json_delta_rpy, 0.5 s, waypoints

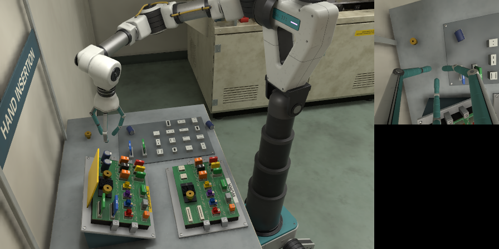R 586 -260 86, 9 -16 -98, -58 79 -18, 34, tips 0 -23 199, 20 12 199, -20 12 199. Base. Camera 758 748 892, -35 -71 -61, -89 45 -1

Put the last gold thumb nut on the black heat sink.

{"arm": {"position": {"x": 53.7, "y": -133.1, "z": -34.5}, "rotation": {"roll": -2.9, "pitch": -3.8, "yaw": -4.2}, "thumb": {"thumb_x": 0.0, "thumb_y": 0.4, "thumb_z": -0.5}, "index": {"index_x": 0.3, "index_y": 0.6, "index_z": 0.0}, "middle": {"middle_x": -0.6, "middle_y": 0.4, "middle_z": 0.0}}}
